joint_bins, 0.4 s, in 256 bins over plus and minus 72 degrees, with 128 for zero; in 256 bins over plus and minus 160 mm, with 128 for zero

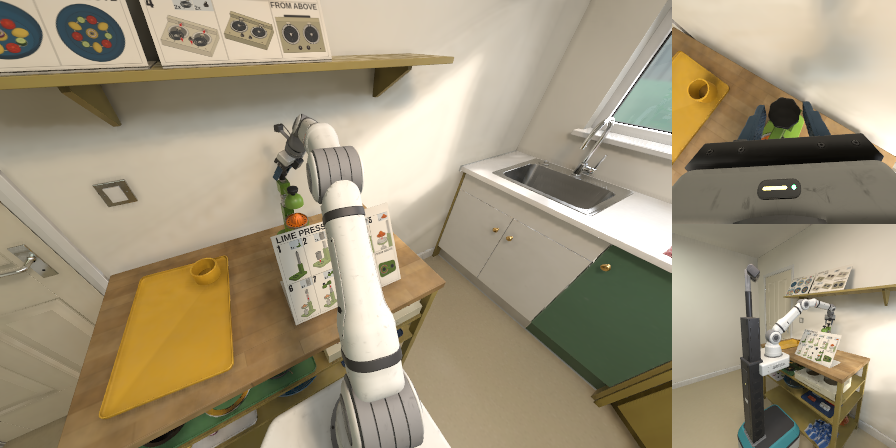R joints 13 42 57 30 59 -59, 816 -72 318, 47 34 -82, 58 -81 0, 53. Torso joints 564. Base. Camera -1 111 726, 69 -35 -63, -46 -89 0

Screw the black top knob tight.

131 144 99 133 158 103 85 128 128 128 128
